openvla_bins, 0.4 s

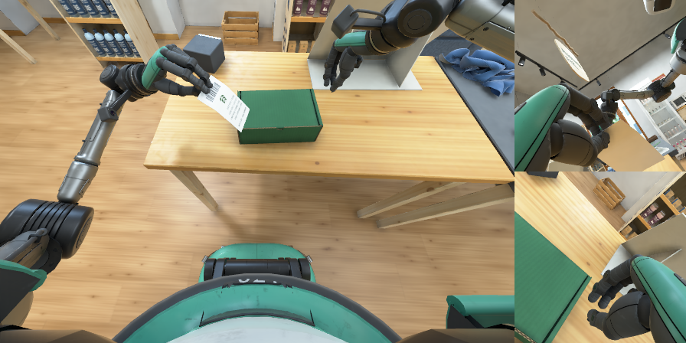R 190 -222 432, 0 44 90, -17 -89 43, 6, tips 15 36 124, 24 58 126, 6 58 125, -10 40 66, -22 39 60. L -108 -170 354, 92 31 23, -33 35 88, 0, tips 15 -44 122, 24 -53 123, 6 -53 123, -10 -43 56, -22 -41 51. Base. Head 0 50. Camera 456, 0 -44 -90

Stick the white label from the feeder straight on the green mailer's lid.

128 128 128 128 128 128 17 128 128 128 128 128 128 128 128 128 128 128 128 128 128 128 128 128 128 128 128 128 0 128 128 128 128 128 128 128 128 128 128 128 128 128 128 128 128 98 136 128 128
